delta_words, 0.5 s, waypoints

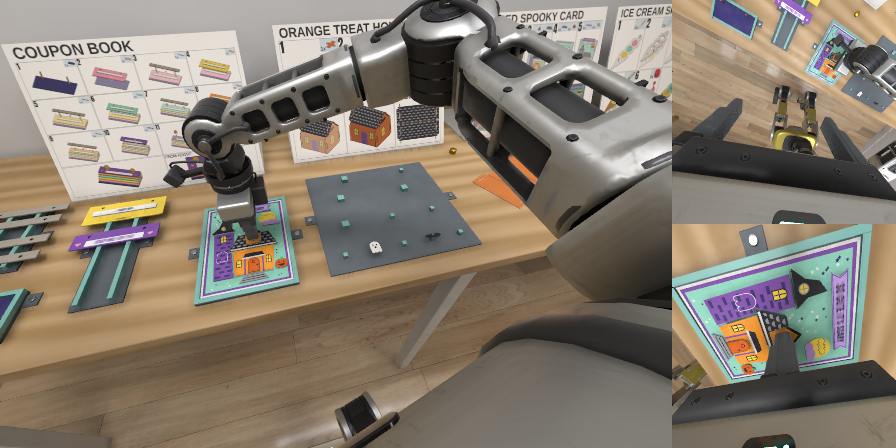R -159 384 324, 0 100 0, -24 0 97, 0. L -306 -47 127, 0 100 0, 89 0 46, 110. Base. Head -27 48. Camera 406, 0 75 67, 100 0 0

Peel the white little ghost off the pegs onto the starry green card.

R right 54 up 25 near 7 tipaway 0 open 36 L right 0 B500500500
